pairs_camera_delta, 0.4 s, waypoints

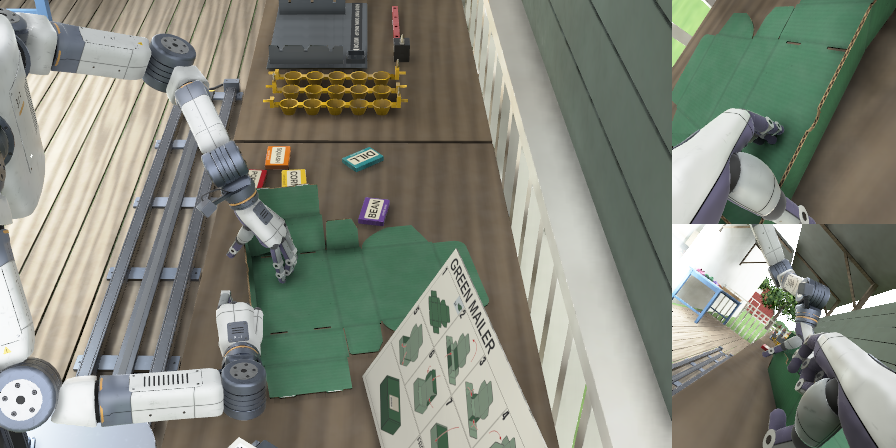R -186 184 1573, -9 16 98, -11 -98 15, 28, tips 16 17 107, 16 77 107, 6 44 74, -10 40 66, -21 39 60. L -155 80 1760, -19 74 65, -91 -38 18, 96, tips 15 12 123, 21 -105 125, 4 -98 126, -13 -107 121, -28 -105 102. Base. Camera 1135, -1 -81 -59

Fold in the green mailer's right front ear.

R: position x=+5 y=+3 z=+2 rotation rx=+0.0 ry=-0.1 rz=+0.2 grip=-1 thumb thumb_x=+0 thumb_y=+0 thumb_z=+0 index index_x=-1 index_y=+0 index_z=+0 middle middle_x=+0 middle_y=+0 middle_z=+0 ring ring_x=+0 ring_y=+0 ring_z=+0 little little_x=+0 little_y=+0 little_z=+0 | L: position x=+2 y=+8 z=+11 rotation rx=+0.9 ry=-1.7 rz=+1.6 thumb thumb_x=+0 thumb_y=-1 thumb_z=+1 index index_x=+0 index_y=-1 index_z=+0 middle middle_x=-3 middle_y=-31 middle_z=-7 ring ring_x=+0 ring_y=+0 ring_z=+1 little little_x=+0 little_y=+0 little_z=+0 | base forward=+0 left=+0 turn_left=+0.0
